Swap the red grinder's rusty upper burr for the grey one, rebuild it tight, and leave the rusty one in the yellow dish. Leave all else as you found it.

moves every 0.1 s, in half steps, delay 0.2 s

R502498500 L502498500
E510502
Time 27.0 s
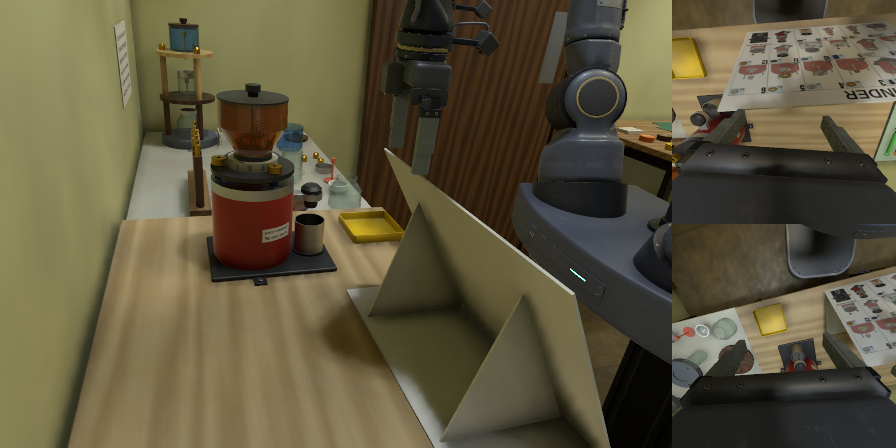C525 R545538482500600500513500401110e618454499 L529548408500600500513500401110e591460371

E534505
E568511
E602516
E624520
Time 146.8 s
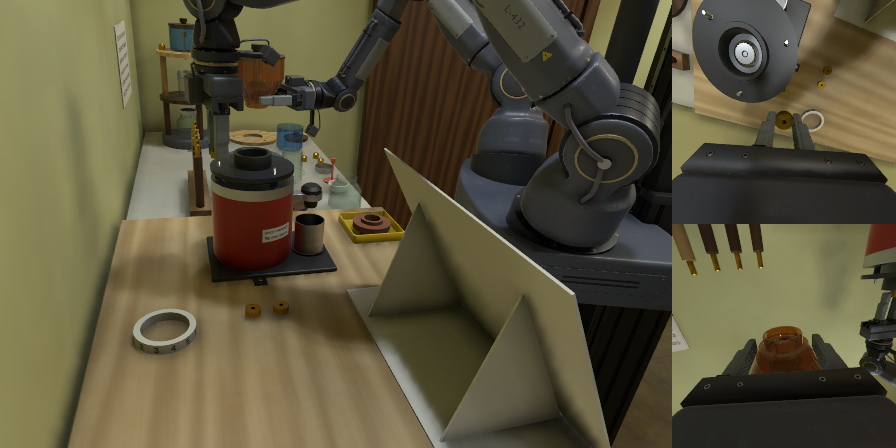C525 R457552522415500448552500415079e545484546 L458560436500600500549500413023e531479418

L494530538502492501500
L498526512502496501500
L499508502
hold
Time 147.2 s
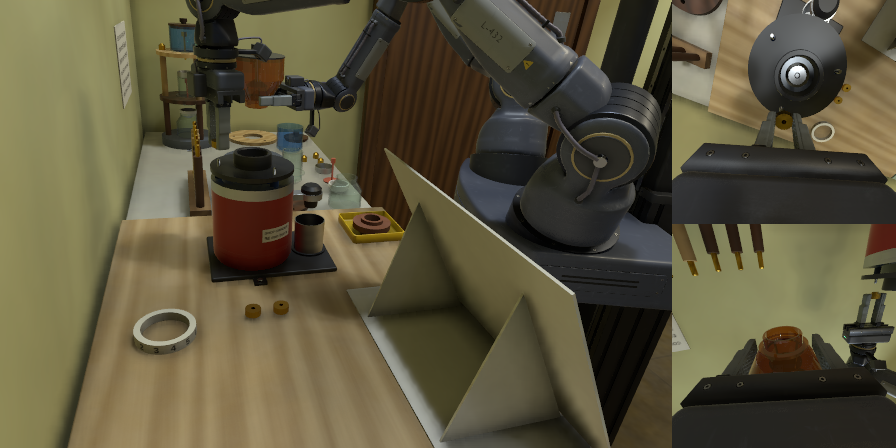C525 R457553522415500448552500415079e545484546 L454562452500600500559500419023e527487427

hold
L503498497
L503502497
L503508499
L503512499
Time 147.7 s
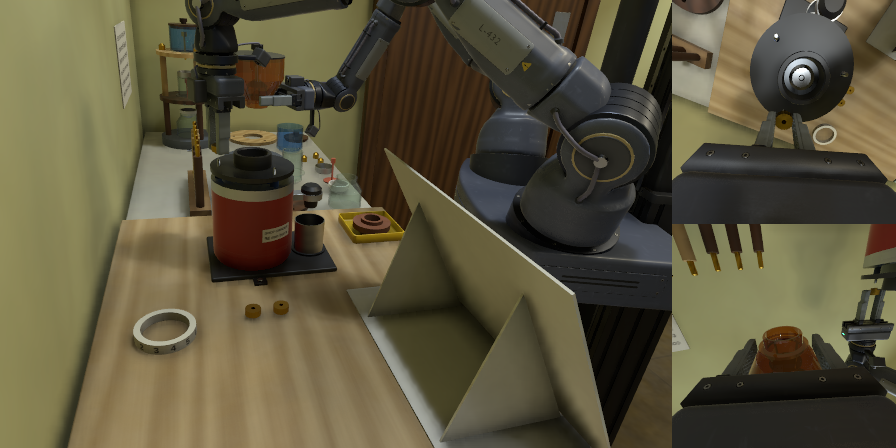C525 R457552522415500448552500415079e545484546 L454564453500600500559500420023e527488427

L503512499
L503510497
L503510497
L503510499
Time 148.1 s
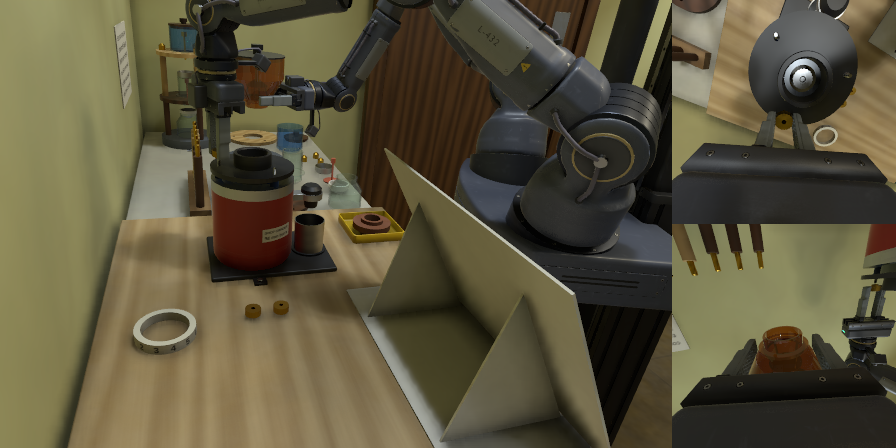C525 R457553522415500448552500415079e545484546 L454566453500600500559500420023e527489428

L503510499
hold
hold
hold
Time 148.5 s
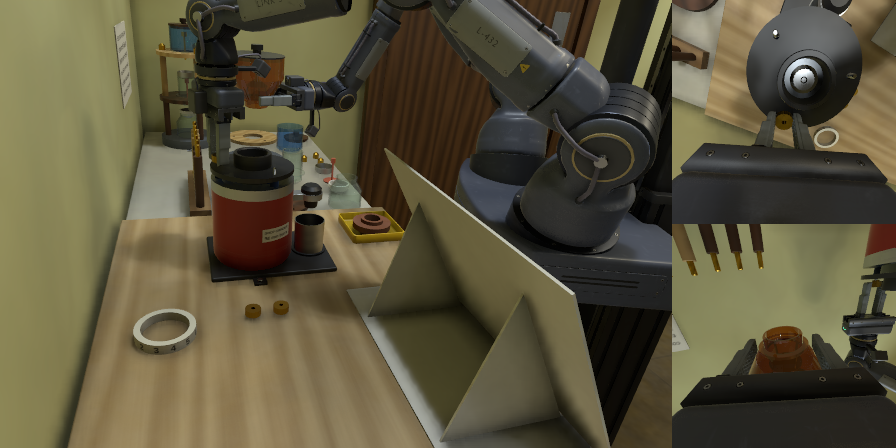C525 R457553522415500448552500415079e545484546 L454568453500600500559500420023e526489428

L503498499500538500500
L503498499500572500510
L503498499500560500505
L503498499500524500500
hold
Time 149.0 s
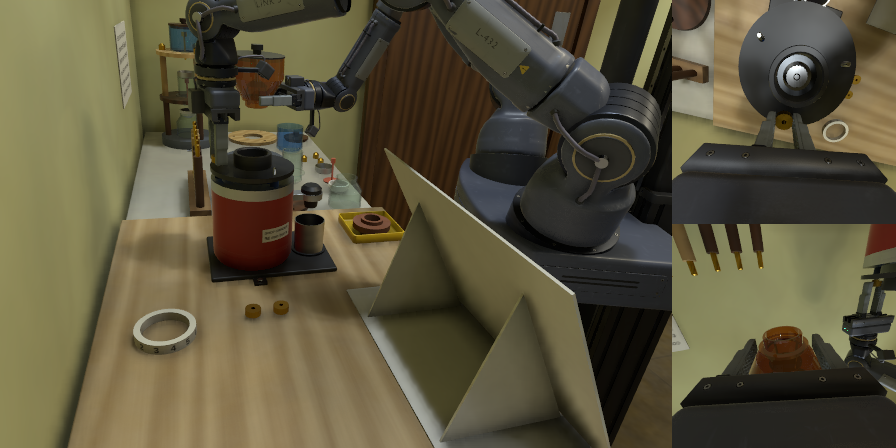C525 R457552522415500448552500415079e545484546 L454568453500600500538500408023e526490427

hold
L503498497
L501498498
L486498499
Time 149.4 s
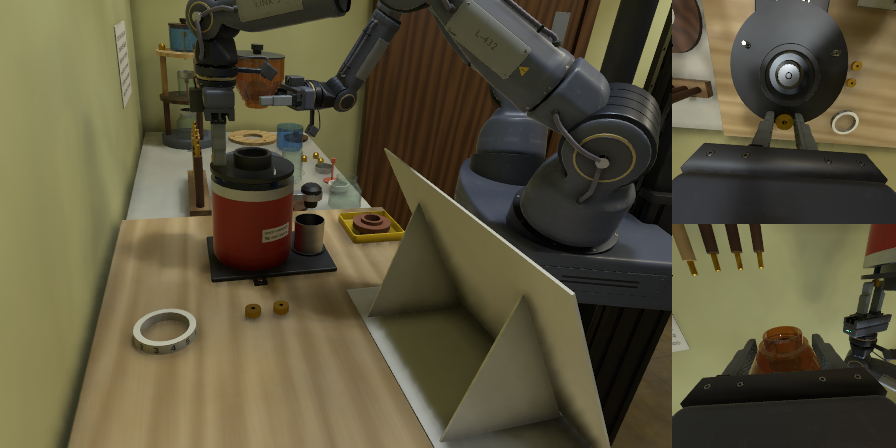C525 R457552522415500448552500415079e545484546 L454568453500600500528500404028e526490426

L472500500
L481502488
L501500481
L537498487
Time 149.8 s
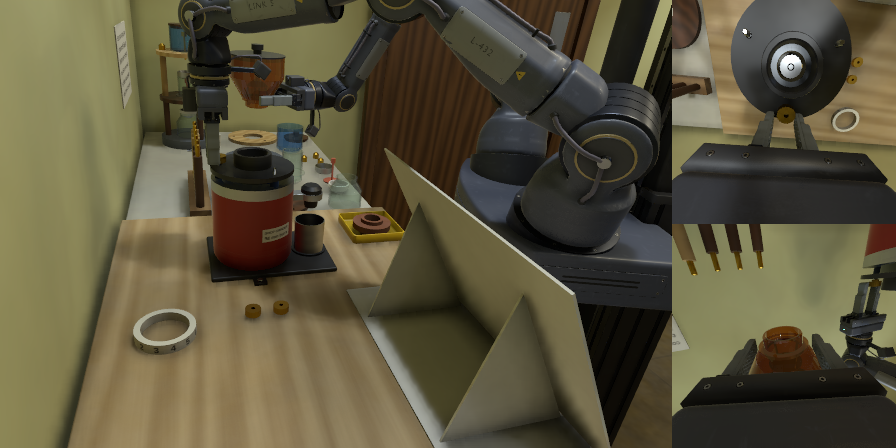C525 R457552522415500448552500415079e545484546 L450568452500600500529500404028e524493427

L558498505
L549498517
L514498520
L469500509
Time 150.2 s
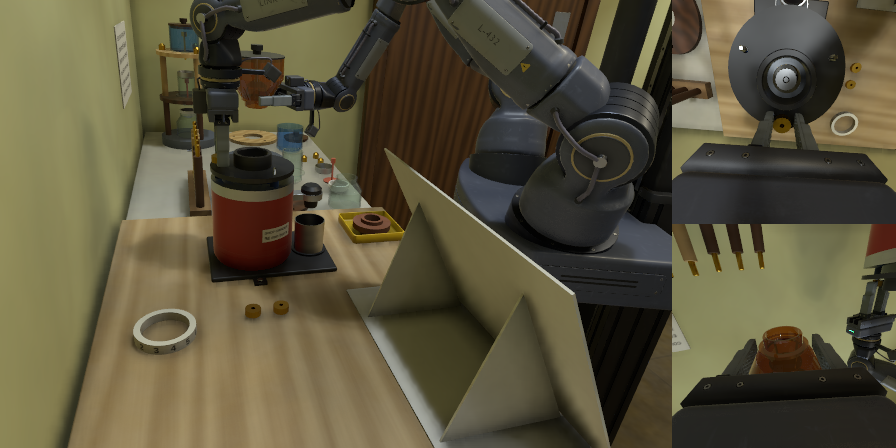C525 R457553522415500448552500415079e545484546 L457569453499600500528501404028e527487425

L446500490
L457500479
L494500476
L536498486
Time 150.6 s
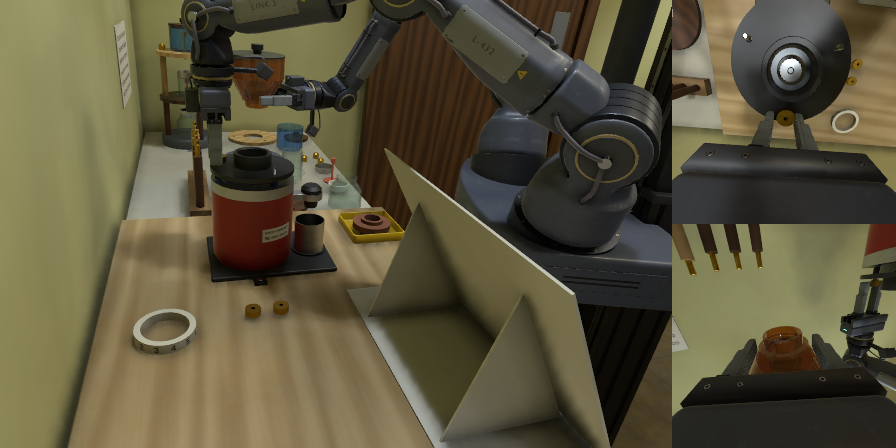C525 R457552521415500448552500415079e545484546 L451569452500600500529499404028e524493427

L558496505
L549496519
L514496520
L469500509
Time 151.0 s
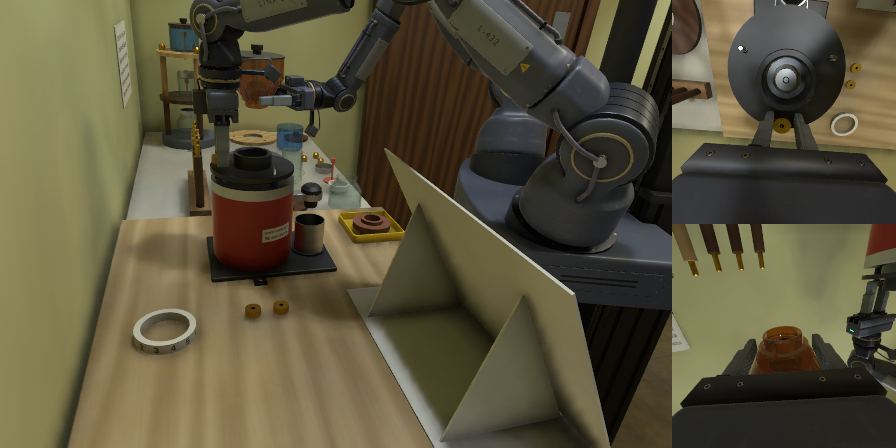C525 R458552522415500448552500415079e545484546 L458569453500600500529500404028e528486426

L446500490
L457500477
L492500476
L535498488
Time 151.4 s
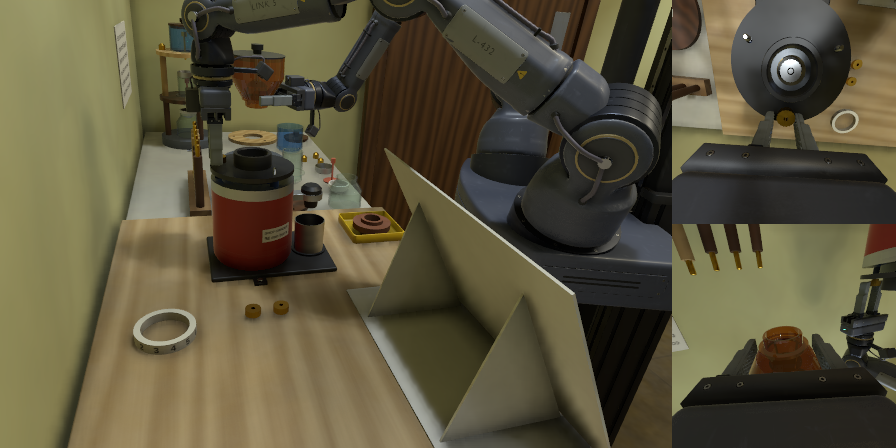C525 R457552521415500448552500415079e545484546 L451569452501600499529499404028e524493427

L557498507e536446506
L550498519e526468516
L514498518
L469498507
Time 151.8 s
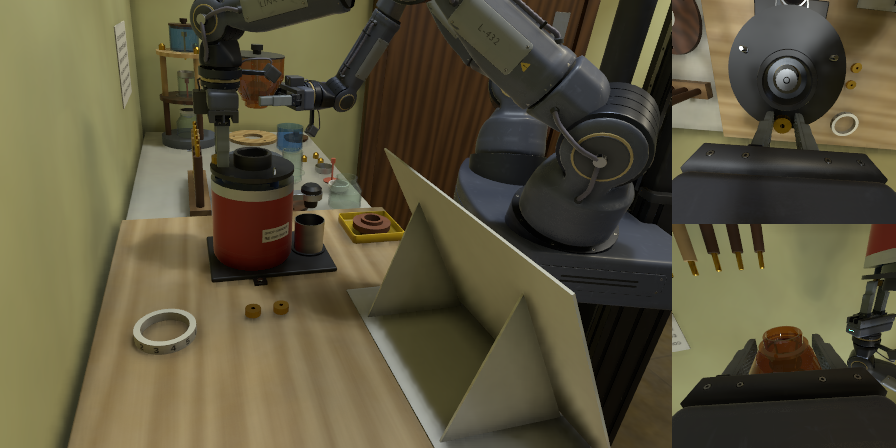C525 R457552522415500448552500415079e545484546 L457569453500600500528500404028e527487426

L446500490
L455500478
L492500477
L535498488
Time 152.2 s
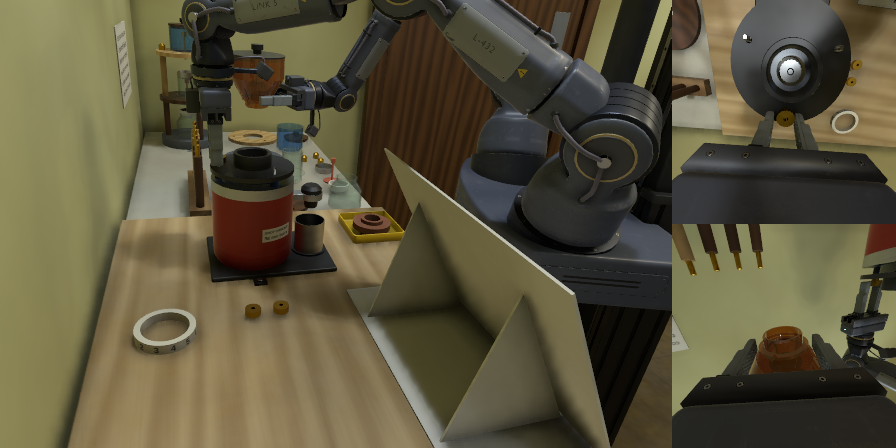C525 R457552521415500448552500415079e545484546 L451569452500600499529499404028e524492428

L558496505
L549496517
L514496520
L470498510
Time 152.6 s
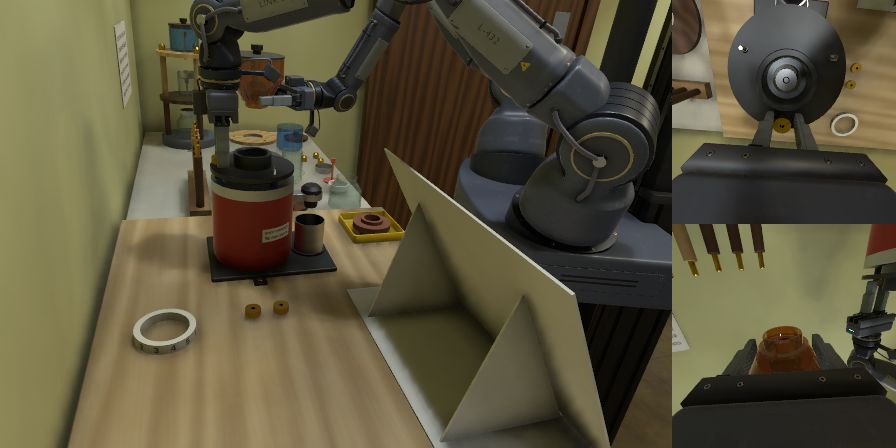C525 R457553522415500448552500415079e545484546 L457569453500600500528501404028e527487426

L446500490
L456500476
L492500477
L536498486
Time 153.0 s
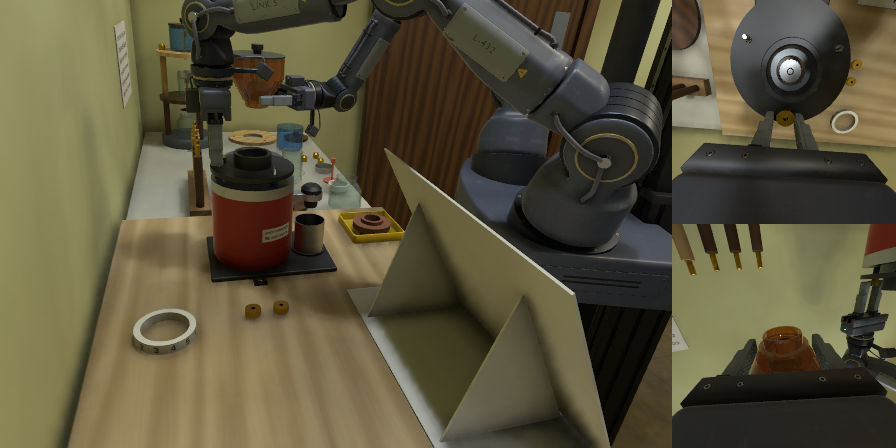C525 R457552521415500448552500415079e545484546 L451569452500600500529499404028e524492427

L557498507
L549498517
L514498520
L470498510
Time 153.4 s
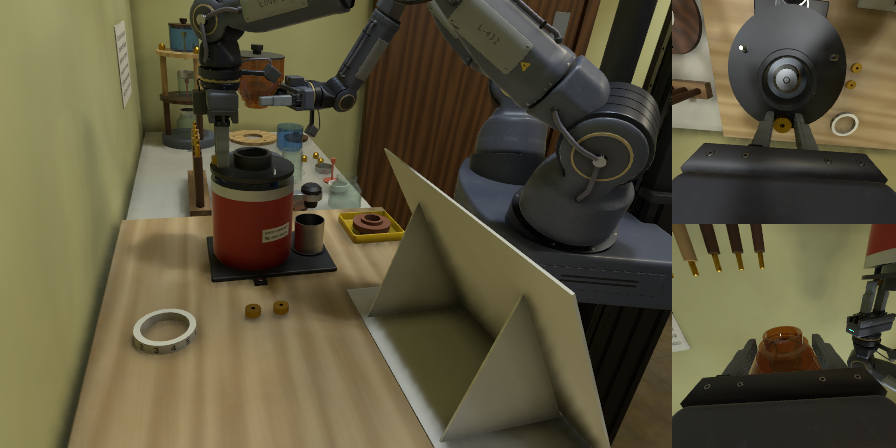C525 R457553522415500448552500415079e545484546 L457569453500600500529501404028e527487426

L446500490
L455500478
L492500477
L536498486
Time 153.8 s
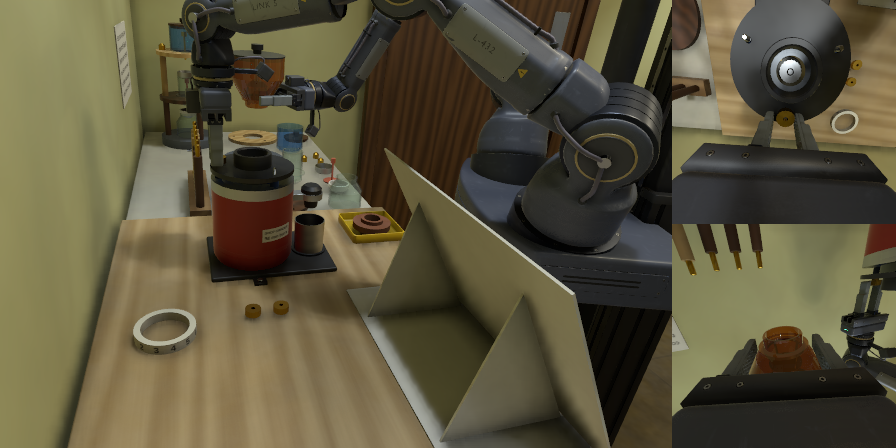C525 R457552521415500448552500415079e545484546 L451569452500600500529499404028e524492427

L558496505
L547496516
L516498519
L486500508
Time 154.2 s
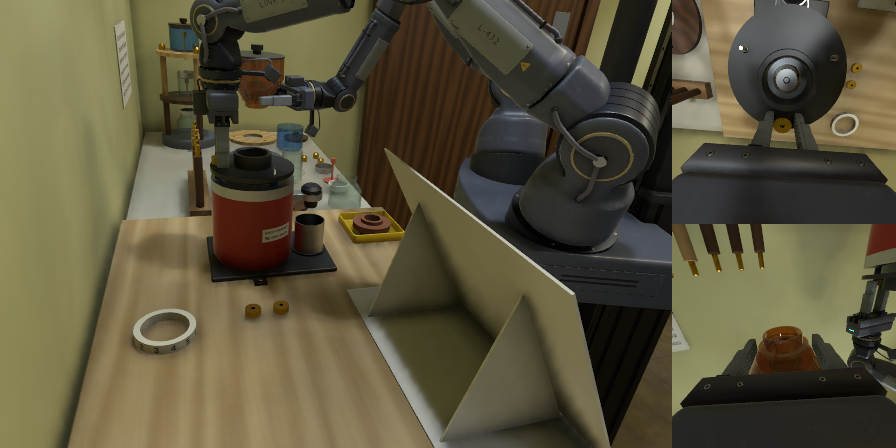C525 R457553522415500448552500415079e545484546 L457569453500600500528500404028e527487426

L476500489
L479500483
hold
hold
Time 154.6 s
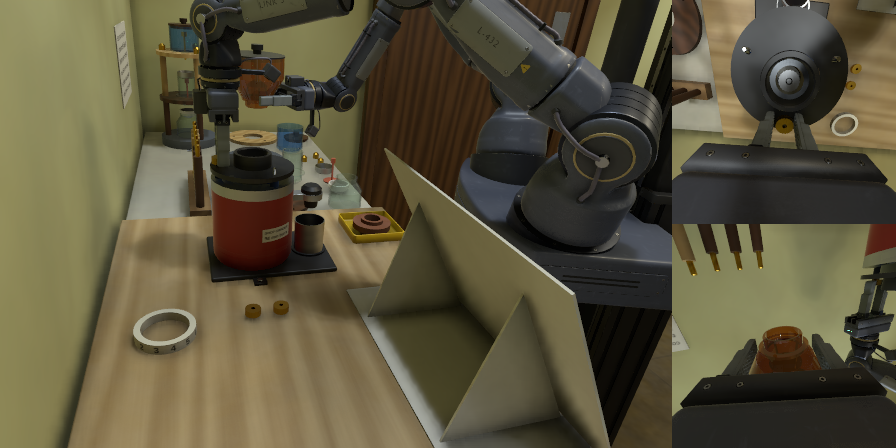C525 R457553522415500448552500415079e545484546 L454569453500600500529500404028e526490427

hold
hold
L485498501
L471498502
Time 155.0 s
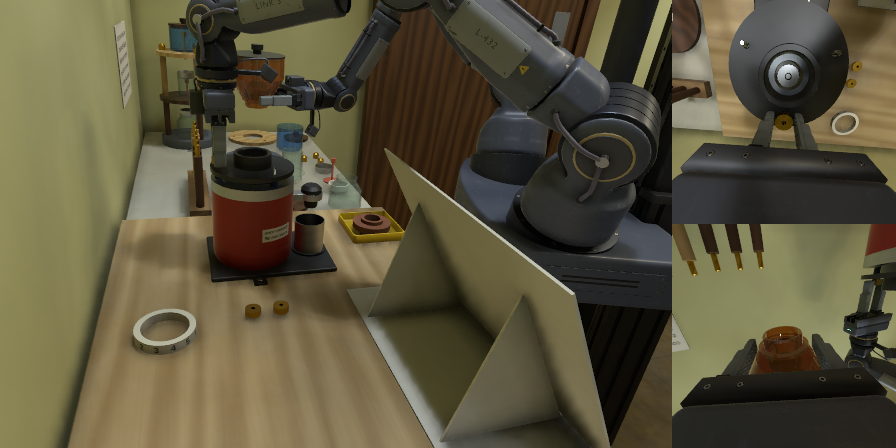C525 R457552522415500448552500415079e545484546 L454569453500600500529500404028e526490427

L481500488
L503500480
L537498487
L557496507
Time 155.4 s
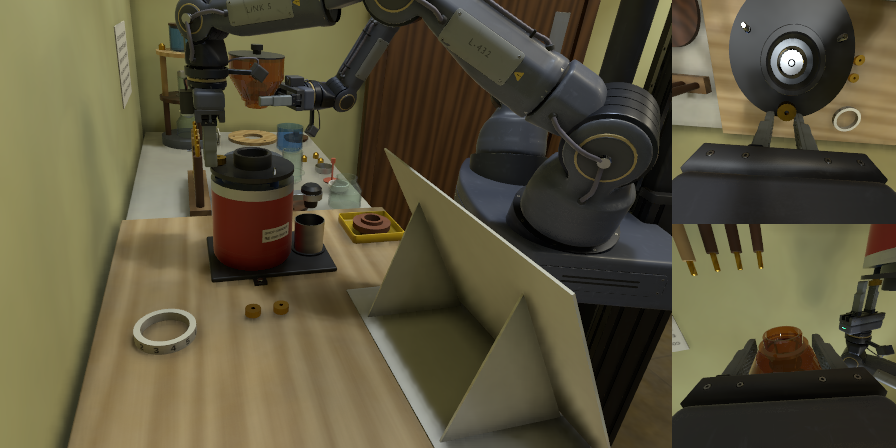C525 R457553522415500448552500415079e545484546 L451569451500600500528500404028e524493426

L549496519
L514498520
L470500510
L446500490
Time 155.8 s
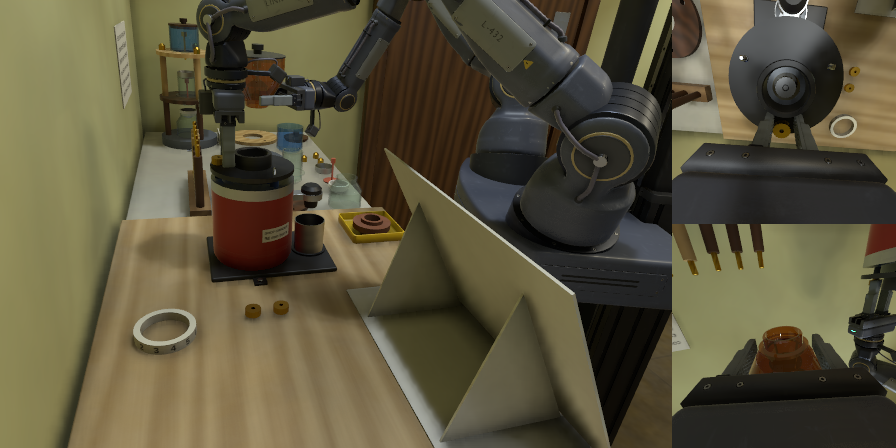C525 R458552522415500448552500415079e545484546 L458569454500600500529500404028e528486426

L456500476
L492500476
L535498488
L557496507
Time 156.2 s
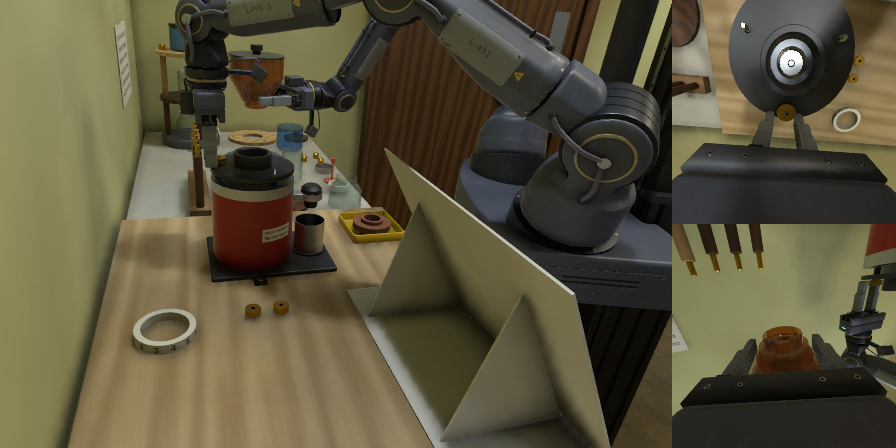C525 R457553522415500448552500415079e545484546 L450570451500600500529500404028e523493426

L551496518
L514496518
L469498509
L446500490
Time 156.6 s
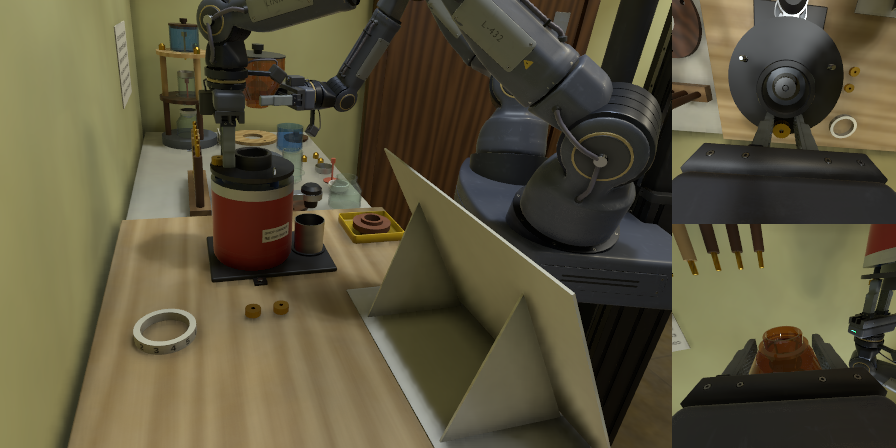C525 R458552522415500448552500415079e545484546 L458569454500600500529500404028e528486426

L457500479
L492500477
L535498488
L558496505
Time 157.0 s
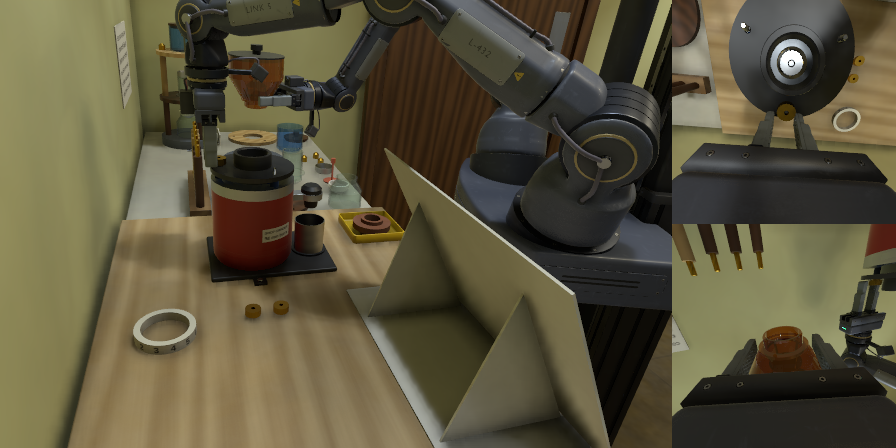C525 R457553522415500448552500415079e545484546 L450569452501600500529500404028e523494427

L551496518
L522498521
L489498506
L475500488
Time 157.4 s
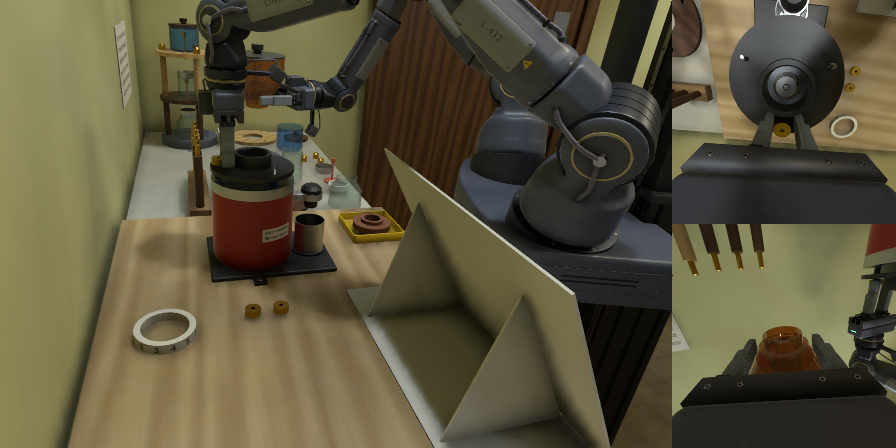C525 R458552522415500448552500415079e545484546 L458569454499600500529500404028e528486427

L475500482501500503487
hold
hold
hold
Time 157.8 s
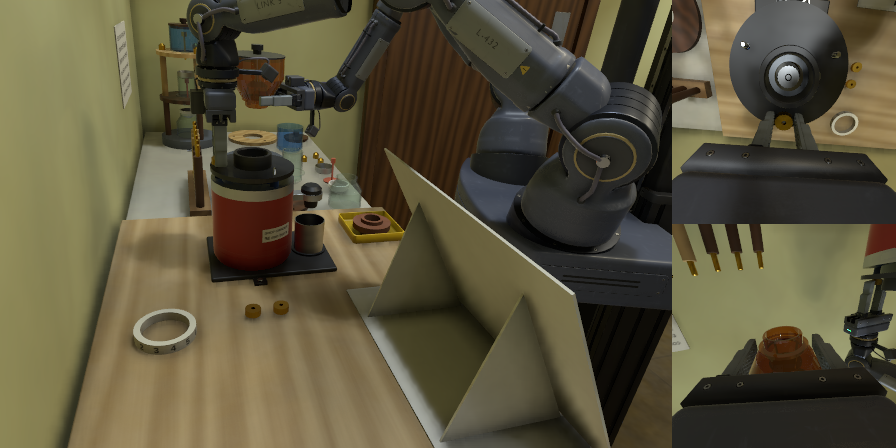C525 R457553522415500448552500415079e545484546 L454569453500600500529500404028e526490426

L505496498500502500500
hold
L505496498500506500500
L504496500500532500490
L504496500500556500500
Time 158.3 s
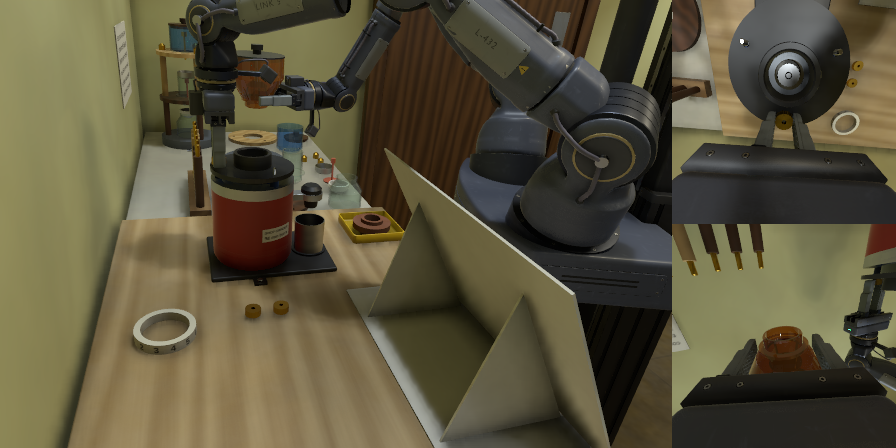C525 R457553522415500448552500415079e545484546 L454570453500600500529500404023e526490426

L504496500500546500500
L505496498500522500500
hold
hold
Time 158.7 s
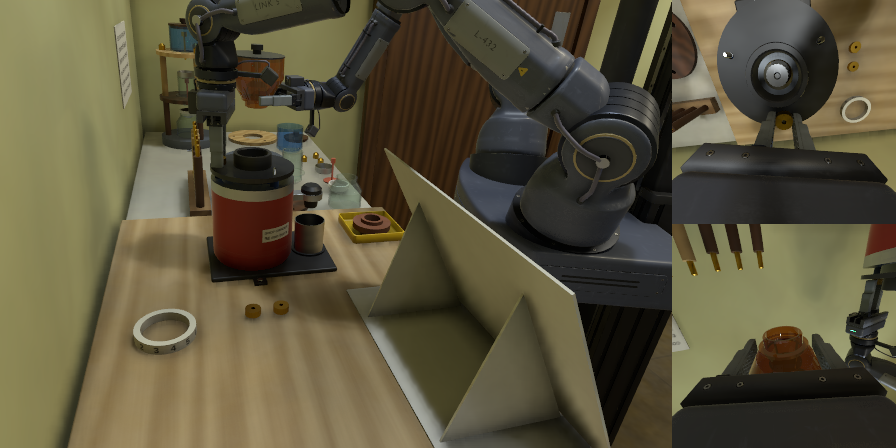C525 R457552522415500448552500415079e545484546 L454570453500600500504500400023e525490425

L504496500500504500510
L504496500500504500506
hold
L503496497
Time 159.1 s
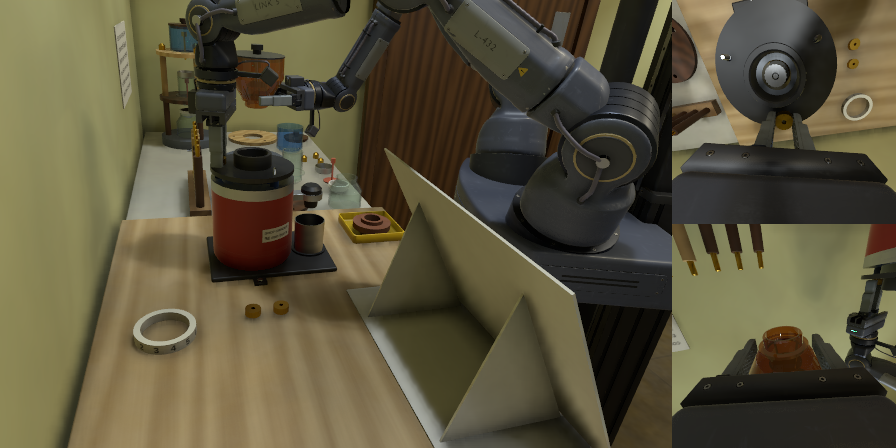C525 R457553522415500448552500415079e545484546 L454570453500600500503500400024e525490425

hold
hold
hold
hold
L503472499
